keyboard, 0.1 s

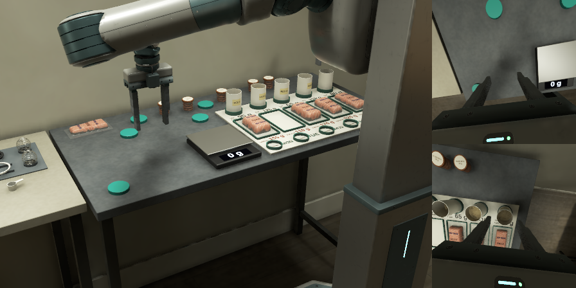R 422 626 1863, -1 100 0, 88 1 47, 75. L -193 624 1316, -1 100 0, 88 1 47, 76. Base. Camera 761, -1 47 88, 100 1 0

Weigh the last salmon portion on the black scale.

R> a2 r1 s1 L> a2 f1 s1 B 3 22 -0.9
